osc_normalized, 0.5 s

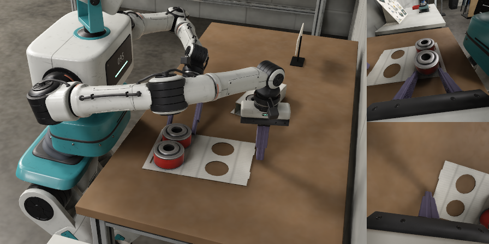R 564 -34 23, 0 0 -100, -99 -13 0, 0. L 313 43 19, 0 -79 -61, -100 1 0, 68. Base. Camera 603 -1158 872, -19 81 -56, 97 23 1

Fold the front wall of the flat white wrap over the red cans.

[-0.027, 0.003, -0.070, 0.000, 0.000, 0.000, 1.00, 0.000, 0.000, 0.000, 0.000, 0.000, 0.000, -0.07, 0.000, 0.000, 0.000]
